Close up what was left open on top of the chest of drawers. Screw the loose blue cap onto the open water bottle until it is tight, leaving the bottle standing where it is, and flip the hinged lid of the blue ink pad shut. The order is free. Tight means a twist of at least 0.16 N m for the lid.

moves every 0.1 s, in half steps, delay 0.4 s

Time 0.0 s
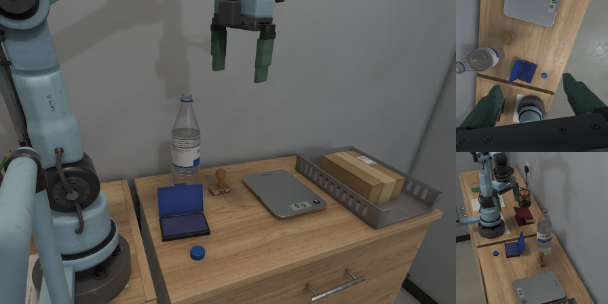C524 R512521390502600509576504435094

hold
R498508498500496500500
R497520493500490500494
R492542486498478500500
R488566477498464502489
R485588471498452502500
R483600468496446499495
R482602466496444499500
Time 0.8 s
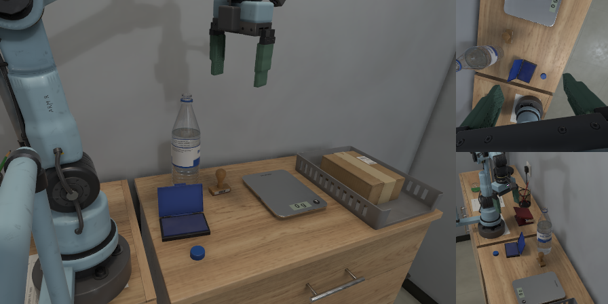C524 R511525389502600509581504442088

R482602466496442499495
R482604466496442499500
R480604466496442499494
R480604464496442499500
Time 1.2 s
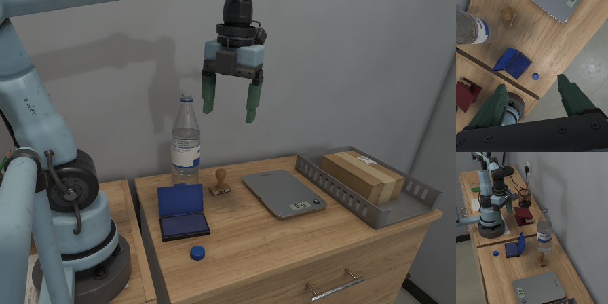C524 R508545383499600506597503475078

R482604466496444497495
R482604466498442498500
R482604466498442498496
R484598466498446498500
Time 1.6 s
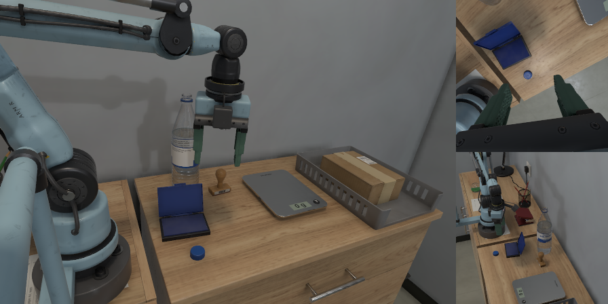C524 R504567376498600503599502516067

R485592469498450498500
R488574475498460498500
R491550484498472498500
R493524493498484500500
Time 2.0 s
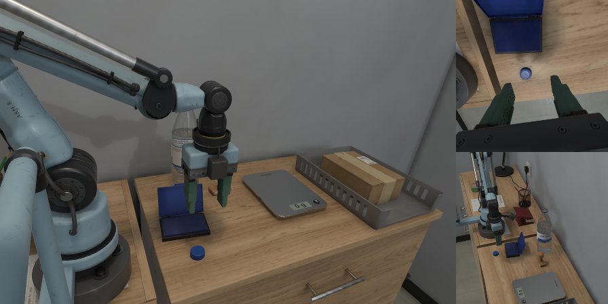C524 R500589369499600501584500554058

R496510497
R500502500
hold
hold
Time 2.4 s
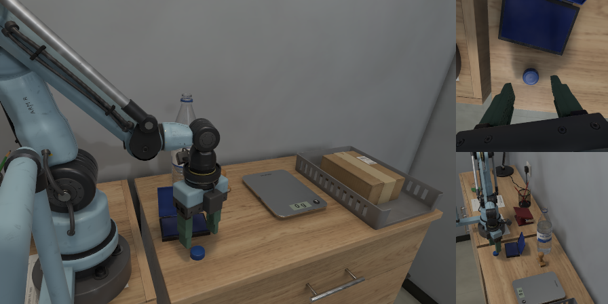C524 R498600365500600500571500571058

R500500500
R500506500
R500516500500500500496
R500528498
R500536498500500498491
R500536500
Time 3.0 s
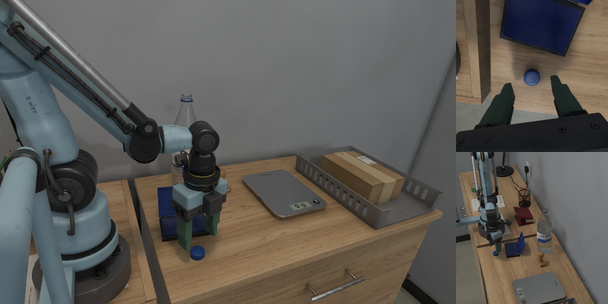C524 R498600365500600500570500571058

R500530500500500500497
R500518500
R500510500
R500506500
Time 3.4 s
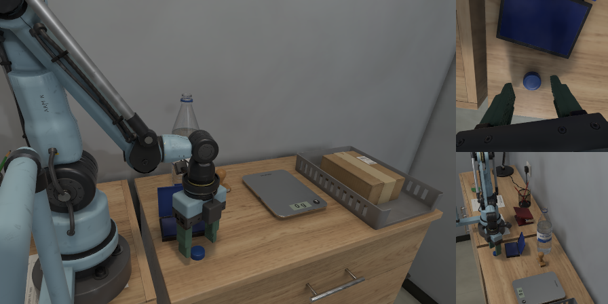C524 R498607365501600500570500571049

R500502500
hold
R500500500500500500460
R500500500500500500460
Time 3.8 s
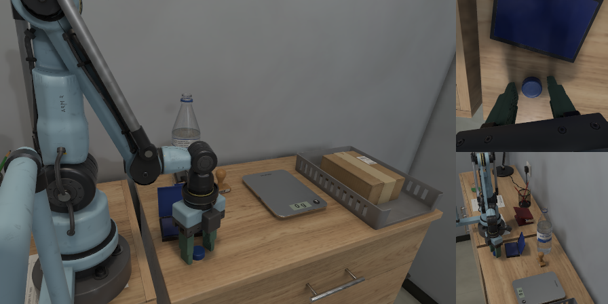C524 R498610365500600500570500571047

R500500500500500500460
hold
R500500500500500500460
R500500500500500500469
hold
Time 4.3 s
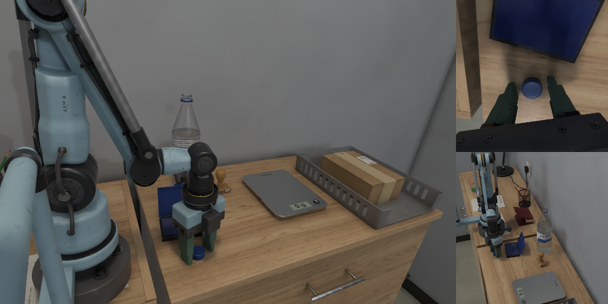C524 R498610365500600500570500571047

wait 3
R500488500
R500474500
R500454502500494500500
R499438506502486500500
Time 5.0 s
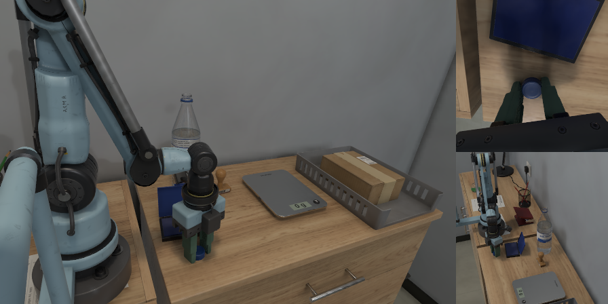C524 R498610365500600500570500571031

R495434513502466500500
R492442519500446500500
R491450525500428500500
R491458527500422500500
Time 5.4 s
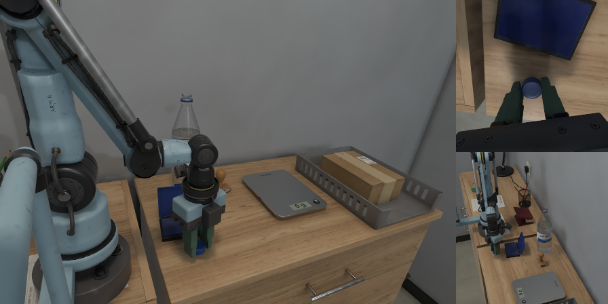C524 R498603365500600500568500573031

R490460531500418500500
R489462528500420500500
R489462528500420500500
R491462529502420500500
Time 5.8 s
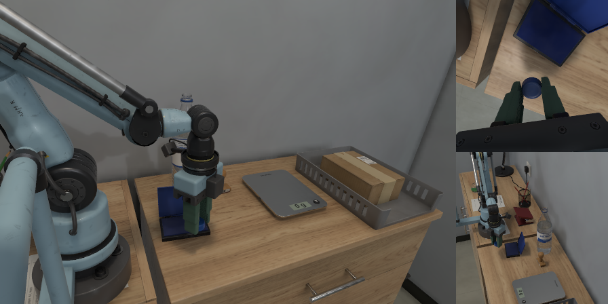C524 R497592369500600500534500594031

R491462529502418500500
R489462528500418500500
R489462528500420500500
R491462529500420500500
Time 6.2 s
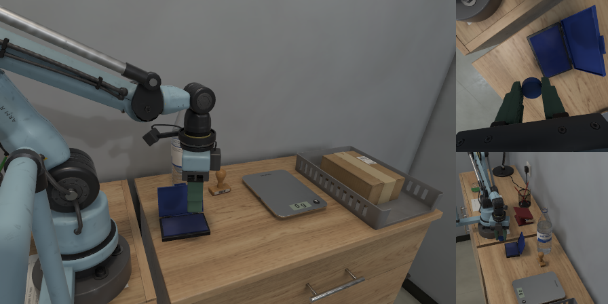C524 R494583375500600500477500597031

R491462529500418500500
R491460529500418500500
R491460529500420502500
R491462529500420502500
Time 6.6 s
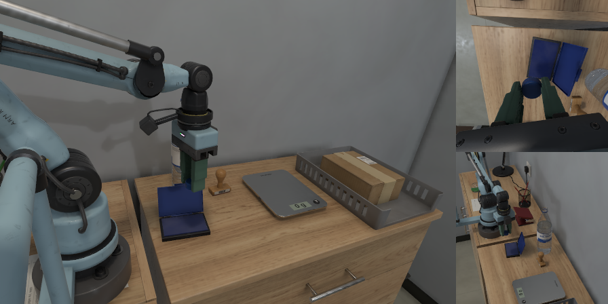C524 R492575381500600500427500568031

R491462529500420500500
R489462528500420500500
R491462529500420500500
R491462527502420500500
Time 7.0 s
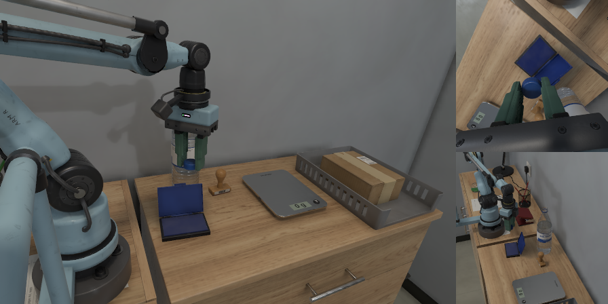C524 R490567387500600500401500517031

R491462527502420500500
R489462528500420500500
R489462528500418500500
R491462529500418500500
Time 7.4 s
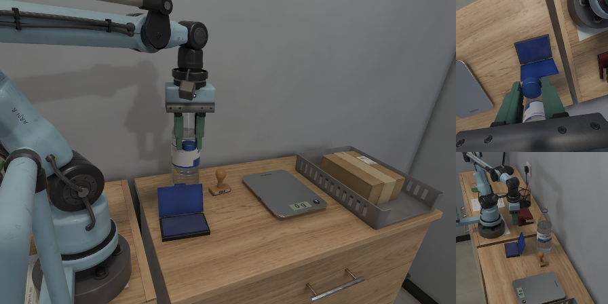C524 R488559393500600500409500460031

R491462529500420500500
R491462529500420500500
R491462529500420500500
R490464531500422500500
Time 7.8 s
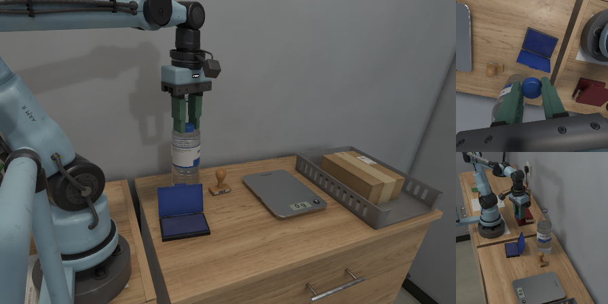C524 R486551399500600500446500416031

R489466537500428500500
R490470545500434502500
R491478557500446502500
R494486568502462500500
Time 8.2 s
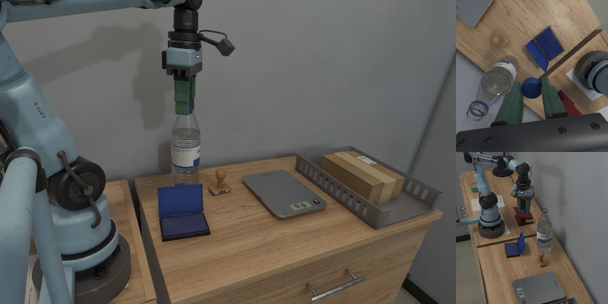C524 R484543405501600500500500400031

R495494572502480500500
R496500566
R497504550
R498502532
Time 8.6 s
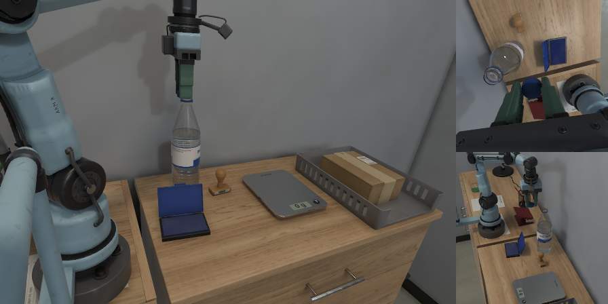C524 R482537415500600499542500409031

R499502514
R501500504
hold
hold
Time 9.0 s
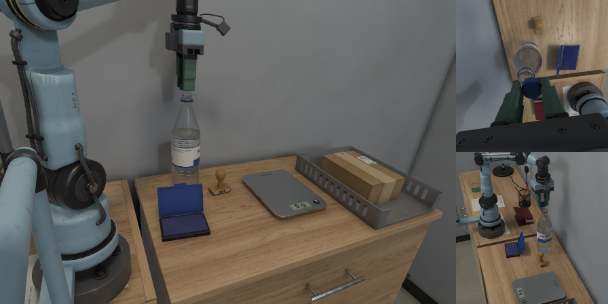C524 R481537427500600500547500412031

hold
R500506500
R500512500
R500514498
R500512498
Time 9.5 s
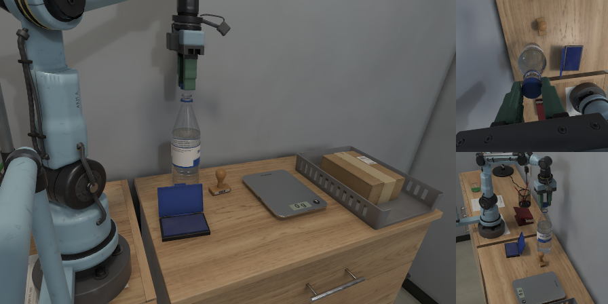C524 R481537428500600500547500412031

R500508500
R500504500
hold
hold
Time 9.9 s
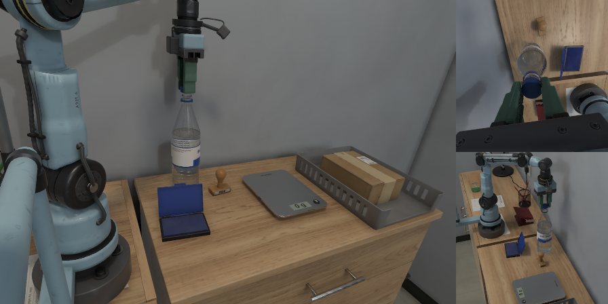C524 R481540428500600500547500412031

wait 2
R502502500
R502506500
R500508500
R500506500
R500504500
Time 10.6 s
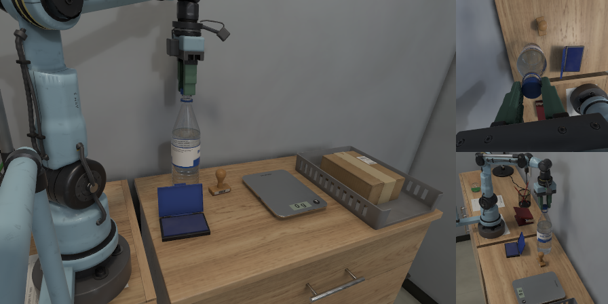C524 R481540428500600500547500412031

hold
R500502500
hold
hold
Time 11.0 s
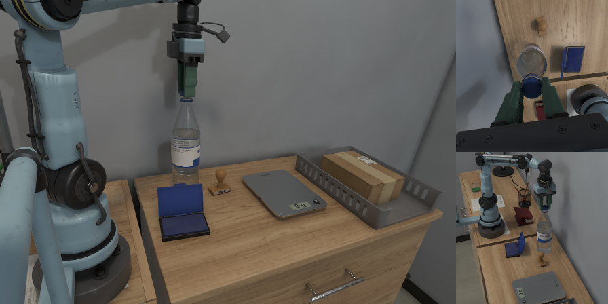C524 R482542428500600500547500412031

hold
R500504500
R500508500500502500500
R500508500500516500500
R500508500500534498500
R500508500500552498500
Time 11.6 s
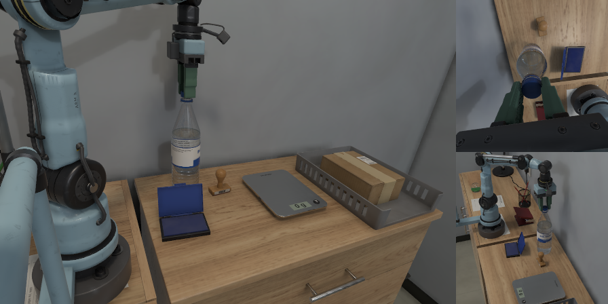C524 R482542428500600500547500412031

R500508500500564500500
R500508500500578500500
R500508500498592500500
R500508500498596500500
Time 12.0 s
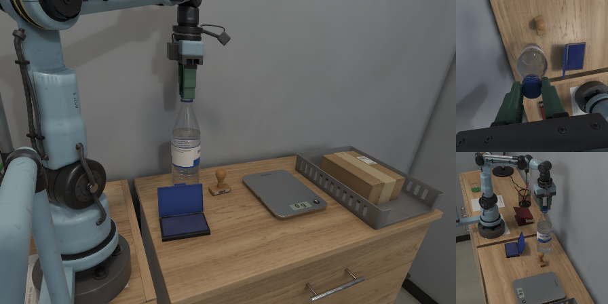C524 R481543428500600501533501405031

R500508500500598500500
R500508500500598500500
R500508500500598500500
R500506500500598500500
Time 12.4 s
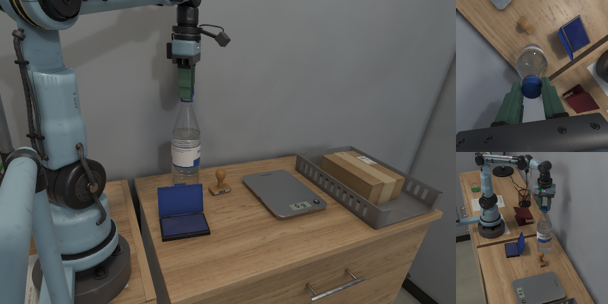C524 R481543428500600500476500403031

R500506500500598500500
R500506500500598500500
R500506500500598500500
R500506500500598500500
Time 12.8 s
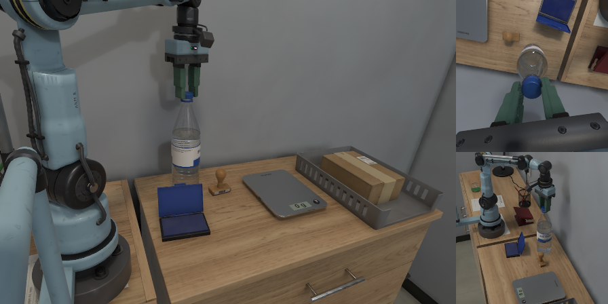C524 R482543428500600501420501440031

R500506500500598500500
R500506500500596500500
R500506500500598500500
R500506500500598500500
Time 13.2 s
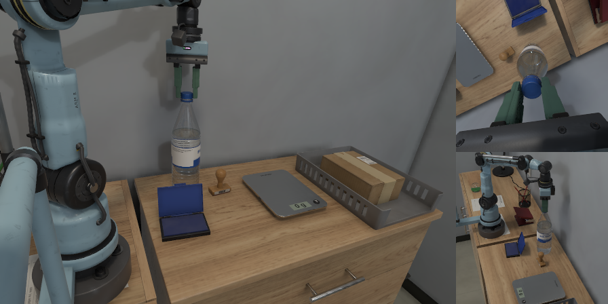C524 R482543428500600500400500504031

R500504500502596500500
R500504500502590500500
R500504500500582500500
R500504500500570500500
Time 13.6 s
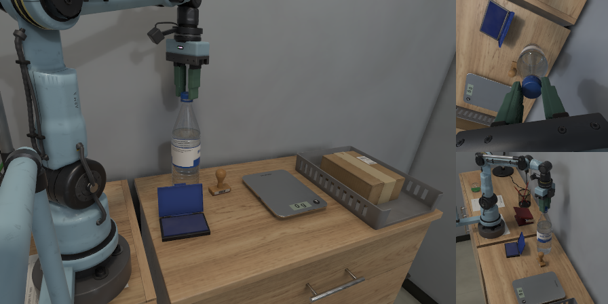C524 R482543428500600500425500566031

R498504500500560500500
R498502500500552500500
R500500500500542500500
R500500500500526500500
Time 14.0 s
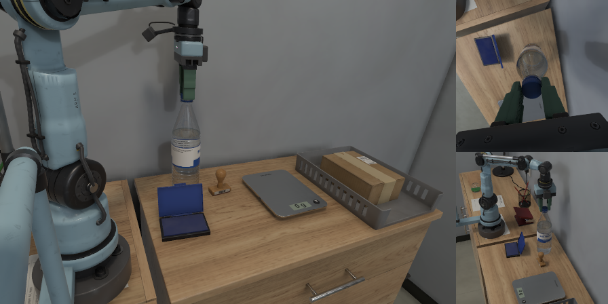C524 R482543428500600500476500597031

hold
hold
hold
R500500502500500500513
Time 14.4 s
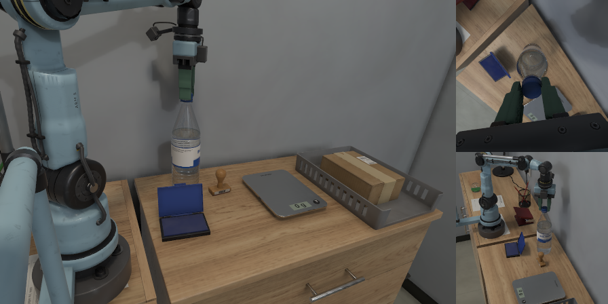C524 R482543428500600500510500600031

hold
R500500500
hold
hold
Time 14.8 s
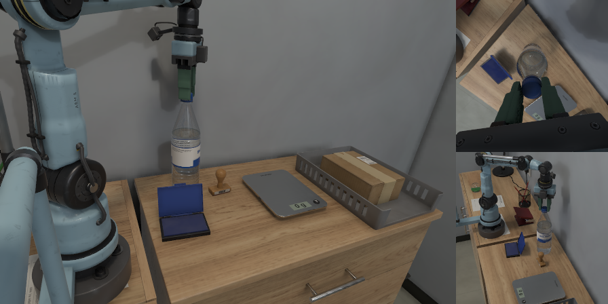C524 R482543428500600500512500599031

hold
R500500500500484500500
R500500500500456500500
R500500500500430500500
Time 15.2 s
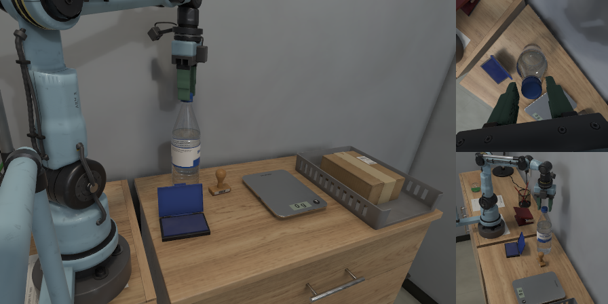C524 R482543428500600500512500599044

R500500500500410500500
R500500500500400500500
R500500500500398500500
R500500500500406500500
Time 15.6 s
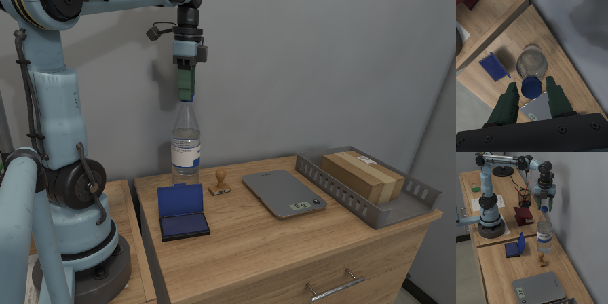C524 R482543428500600500492500600044

R500500500500416500500
R500500500500442500500
R500500500500472500500
hold
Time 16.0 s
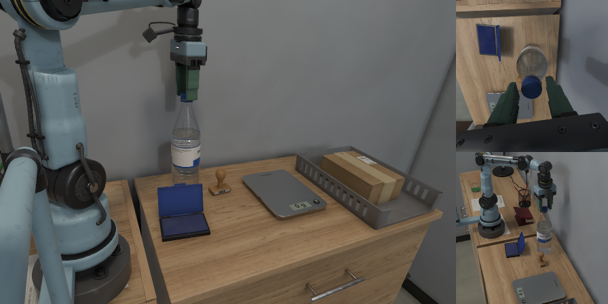C524 R482543428500600500430500571044

hold
R500500500500500500460
R500500500500500500460
R500500500500500500460
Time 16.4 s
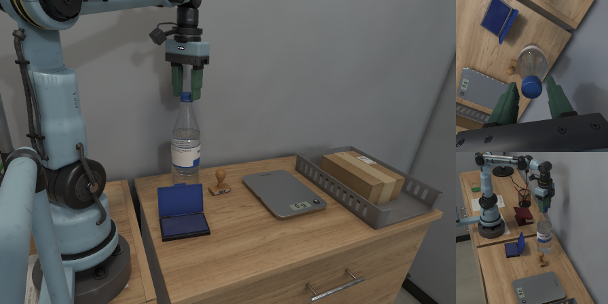C524 R482543428500600500410500543044

hold
R500500500500500500467
hold
hold
hold
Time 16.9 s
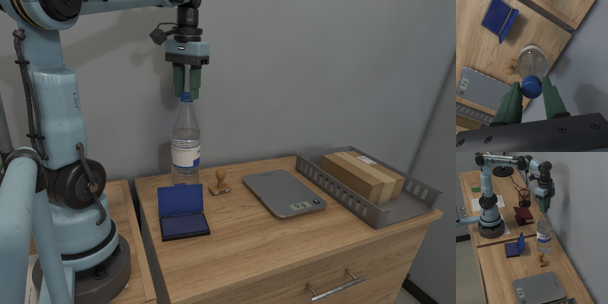C524 R482543428500600500410500543031

hold
hold
R500504500
R500508500500504500500
